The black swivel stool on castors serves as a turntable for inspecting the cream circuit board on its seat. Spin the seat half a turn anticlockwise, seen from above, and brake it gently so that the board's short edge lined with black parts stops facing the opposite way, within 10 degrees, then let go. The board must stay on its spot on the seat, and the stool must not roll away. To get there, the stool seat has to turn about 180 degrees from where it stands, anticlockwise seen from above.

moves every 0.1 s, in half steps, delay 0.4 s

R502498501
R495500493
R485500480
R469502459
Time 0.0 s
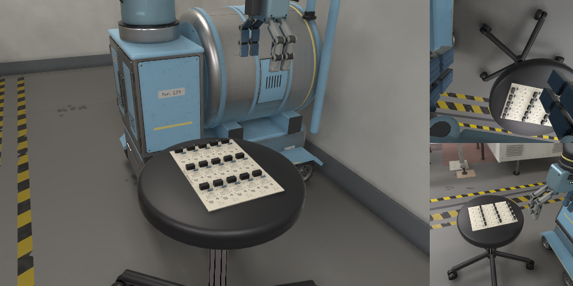C529 R530553441501600500541500409120

R453502438
R444504423
R438508418
R437510416
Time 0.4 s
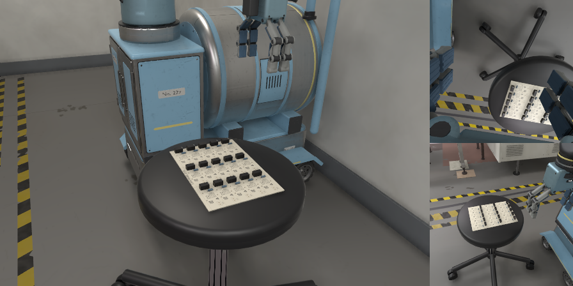C529 R528553438501600500541500409120

R435514415
R437516416
R437520416
R438522418
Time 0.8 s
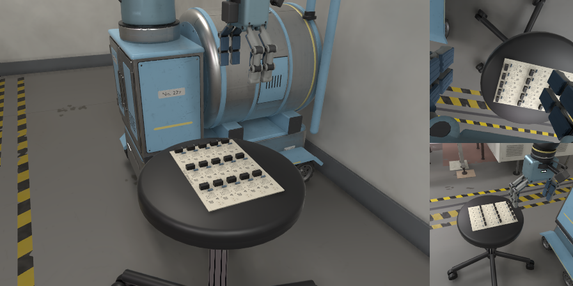C529 R516555423501600501541500409120

R438526418
R440530419
R440534419
R441540420497498503500
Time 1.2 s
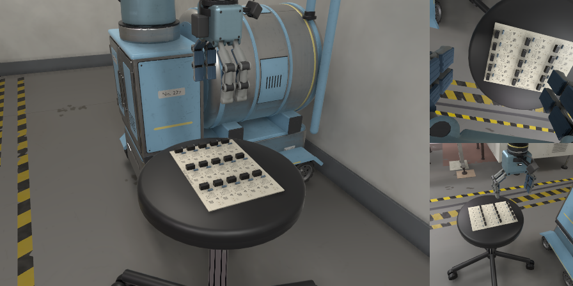C529 R503558405501600501541500409120

R443546424
R450552432
R458558444
R471554463
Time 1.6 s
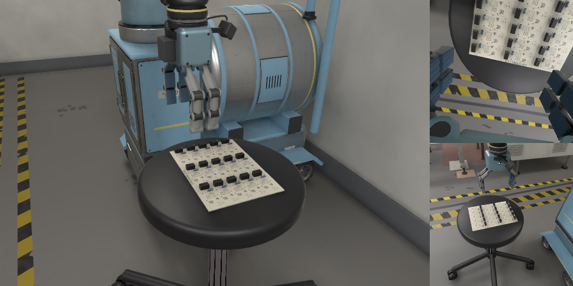C529 R491565388501600501541500409120

R485542480
R495524493
hold
hold
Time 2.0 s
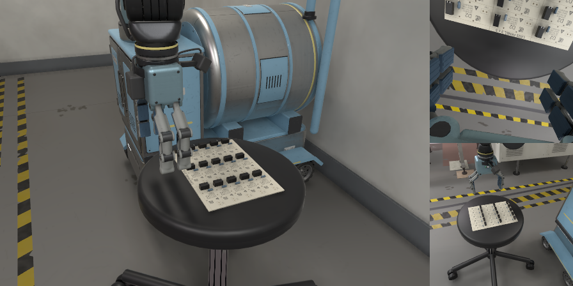C529 R481576375501600500542500409120

hold
hold
hold
hold
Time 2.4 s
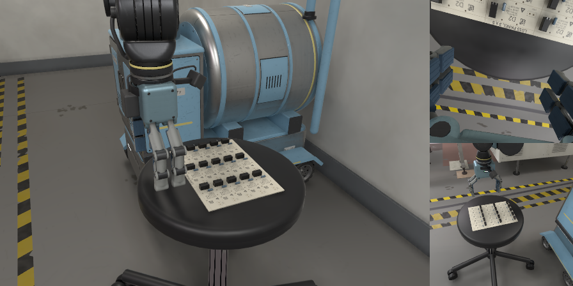C529 R479581374500600500542500409120

R503498500
hold
hold
hold
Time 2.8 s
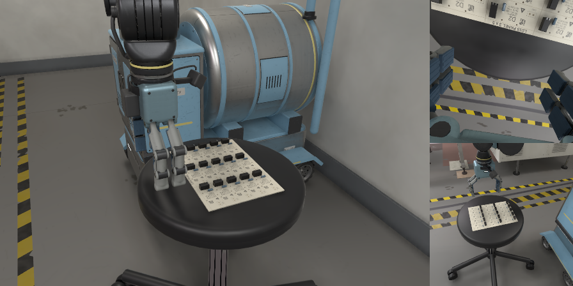C529 R480581374500600500542500409120

R503506500
R503518500
R504530498
R505534497
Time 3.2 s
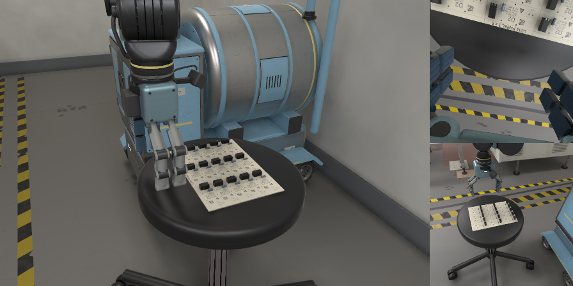C529 R480581374500600500542500409120

R505532497
R503528500
R500520500
R501514498
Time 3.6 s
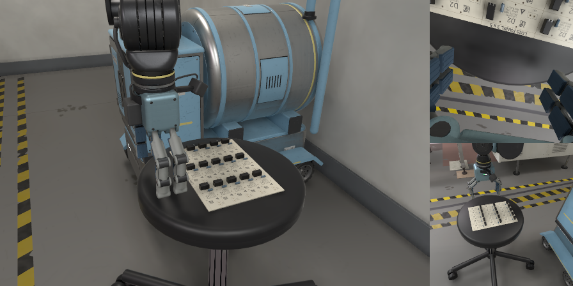C529 R480584374500600500542500409120

R502510501
R502506501
R502506501
R502504501
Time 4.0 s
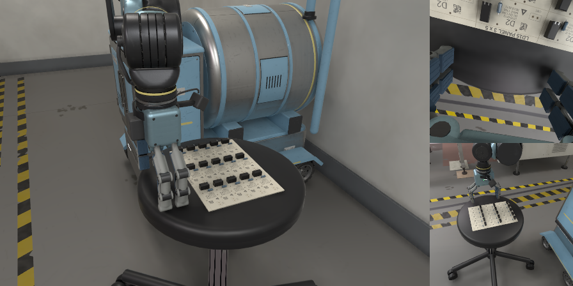C529 R481591373500600500542500409120

R503504497500498500500
R505504494500494500500
R507502488499486502500
R512504482499478502500
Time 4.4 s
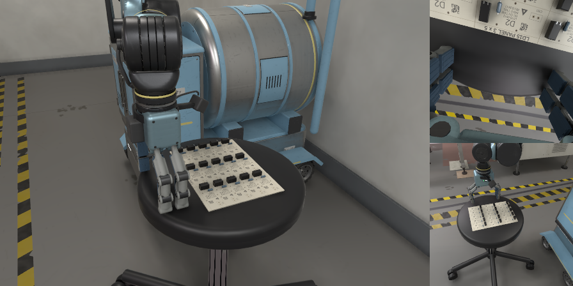C529 R481591373500600500542500409120

R519504474499470502500
R523504469500464500500
R527504468499462502500
R531504469499460502500
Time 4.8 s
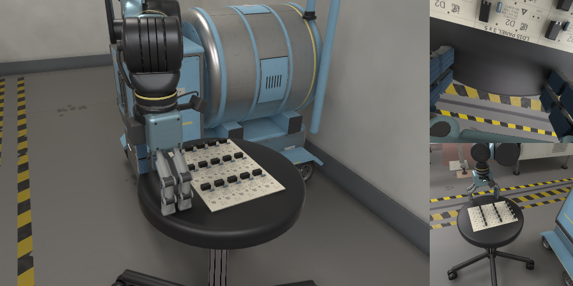C529 R481591372501600500546500411120

R534502471499460502500
R536502472499460502500
R538504477499460502500
R539504478500460500500
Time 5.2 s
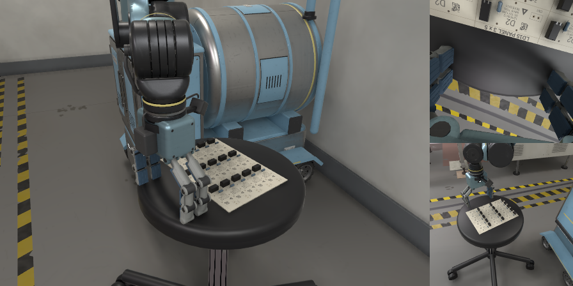C529 R486592365500600500569500427120

R539502481500460500500
R542502483499460502500
R543502486497462500500
R545504490497462500500
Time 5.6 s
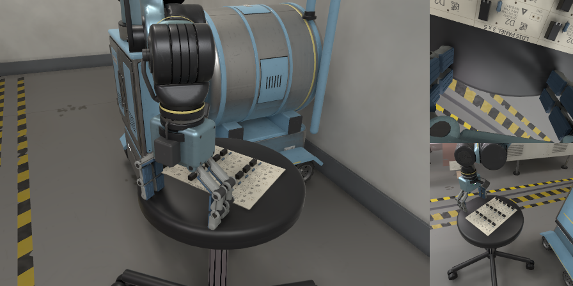C529 R493592360500600501587500451120

R545504493499460502500
R545504496500460500500
R544504500500460500500
R546504501497460500500
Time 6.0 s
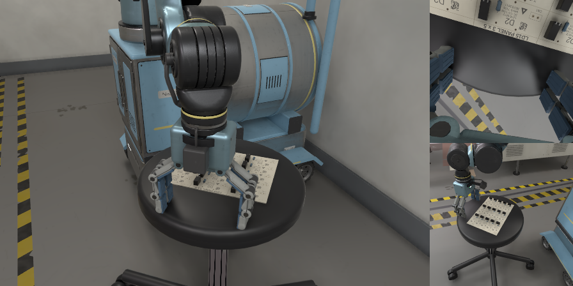C529 R500592357500600501597500474120

R545504506497460500500
R545504509498460499500
R545504511500460500500
R543504514500460500500
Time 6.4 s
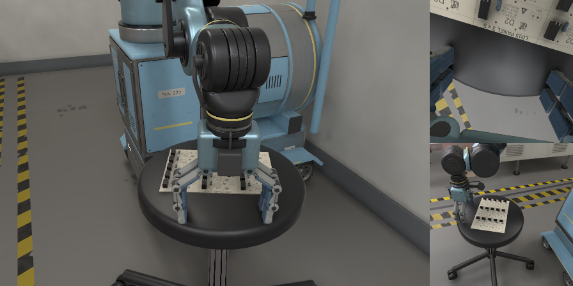C529 R509592356500600501600500507120

R540504518498462499500
R540504520498462499500
R541504523498460499500
R538504526500460500500
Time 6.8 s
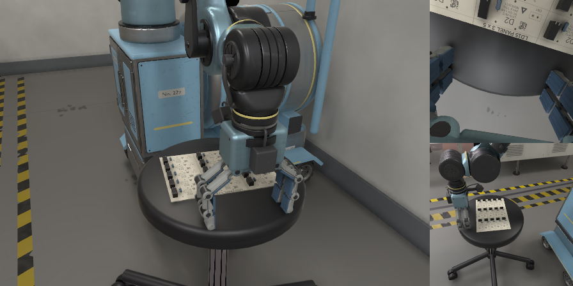C529 R517592357500600501595500532120

R535504529500460500500
R533504530500462500500
R530504533498462499500
R529504534498460499500
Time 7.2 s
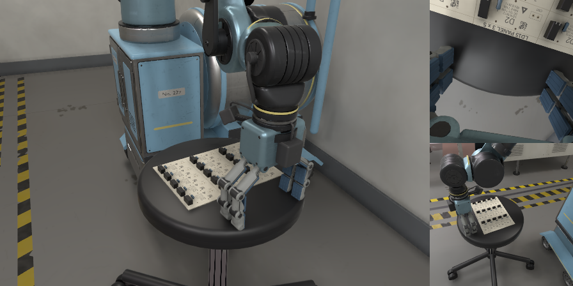C529 R525592362500600500579500561120

R526504537501460498500
R523504538501462498500
R521504541498462499500
R518504541498460499500
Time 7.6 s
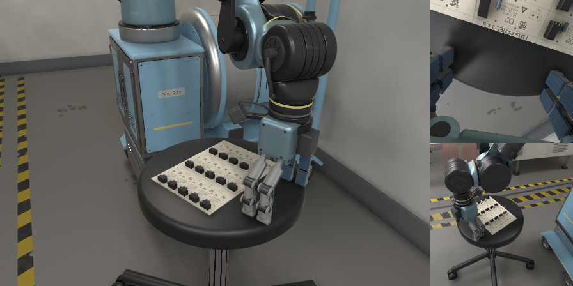C529 R531592368499600500559500581120

R512504541500460500500
R510504542501460498500
R508504543501460498500
R506504544501460498500
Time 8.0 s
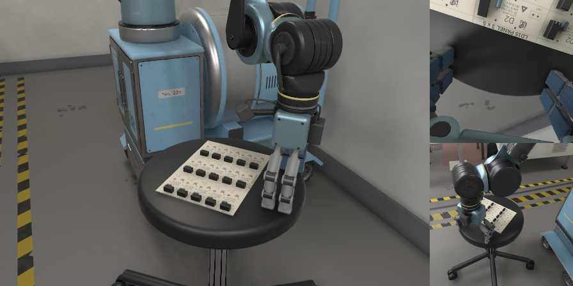C529 R536592376500600500533501594120

R501504543500462500500
R498504543500462500500
R495504540500464500500
R494504539501466498500
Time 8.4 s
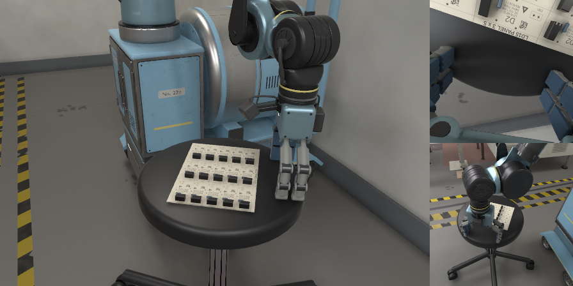C529 R537592383500600500507500600120

R492504535501468498500
R490504531503472500500
R491504524503478500500
R492504519501482498500
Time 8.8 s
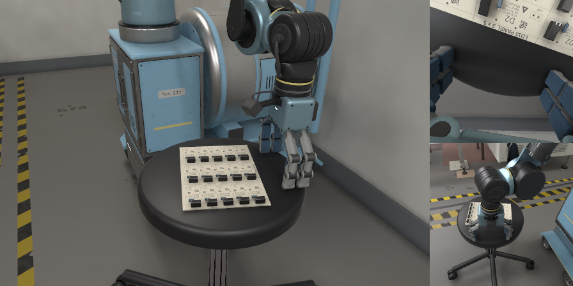C529 R536592392499600499476501597120

R493504515500486500500
R495504512502492501500
hold
R500504503501500498500
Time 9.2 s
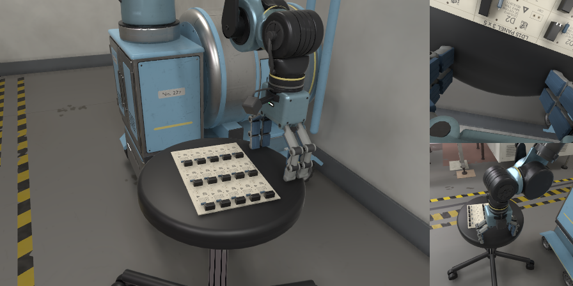C529 R535592398500600500458500591120

hold
hold
R502496501500500500500
R502484501
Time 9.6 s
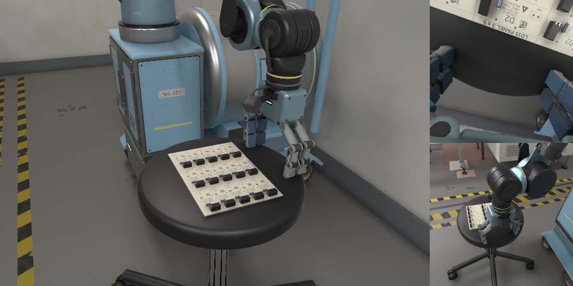C529 R534592400500600499452500588120

R502466501
R503440503503502500500
R508420506
R515412507500500500500
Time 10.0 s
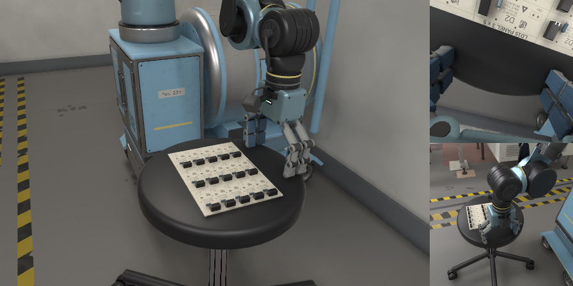C529 R534591400500600499452501588120

R521412509
R525416513
R528422516
R525440513
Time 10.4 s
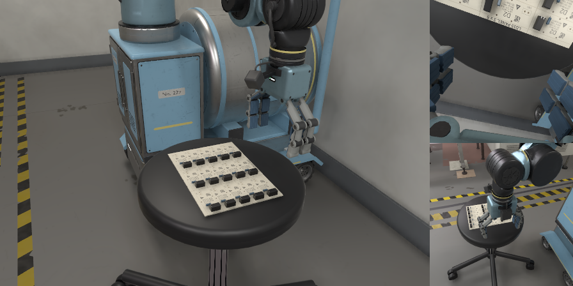C529 R535578400500600501453499588120

R519460511
R512482507
R506494502
hold
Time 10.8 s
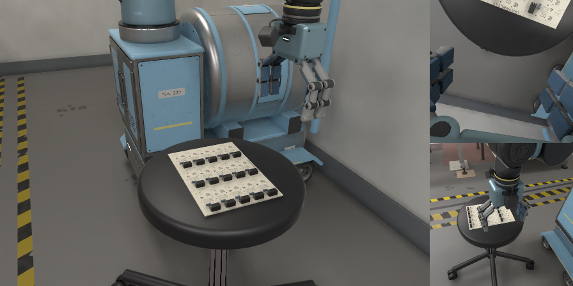C529 R539564403500600500452500588120

hold
hold
hold
hold
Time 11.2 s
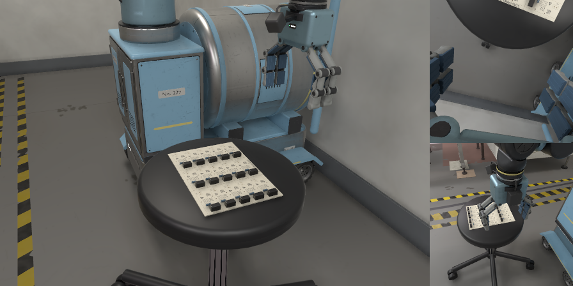C529 R541559404500600500452500588120

hold
hold
hold
hold
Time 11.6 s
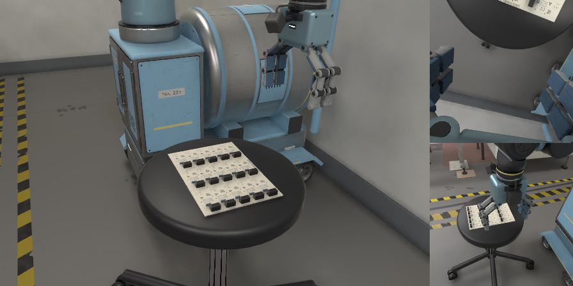C529 R541559404500600500452500588120

hold
hold
hold
hold
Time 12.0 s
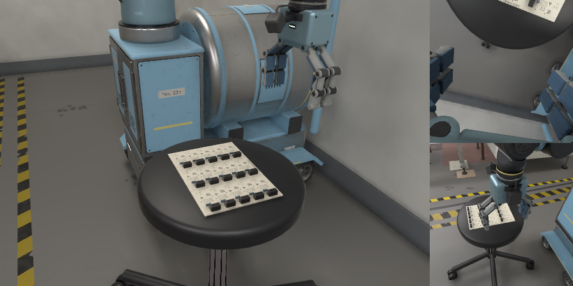C529 R541559404500600500452500588120

hold
hold
hold
hold
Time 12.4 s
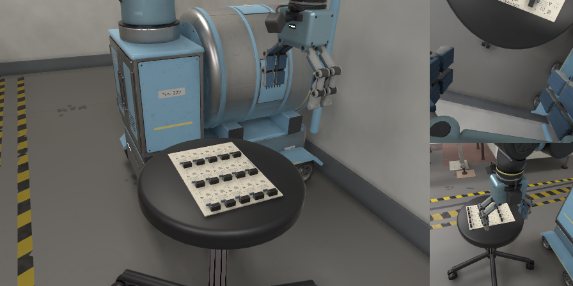C529 R541559404500600500452500588120

done
